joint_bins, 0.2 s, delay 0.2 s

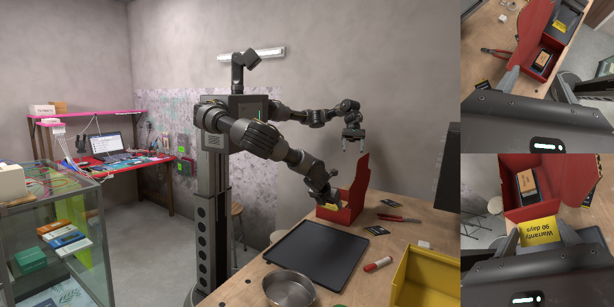R joints 84 26 -115 94 -20 6 -107, 545 -20 115, 8 70 -71, 99 -11 0, 77. L joints 63 61 -42 94 -82 20 -131, 541 346 286, 20 -68 -71, -96 -29 0, 70. Torso joints 873. Base. Camera 824 -1093 571, -58 78 -23, 80 60 0

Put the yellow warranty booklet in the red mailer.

125 105 133 110 124 128 134 155 128 128 128 129 128 128 129 162 128 128 128 128
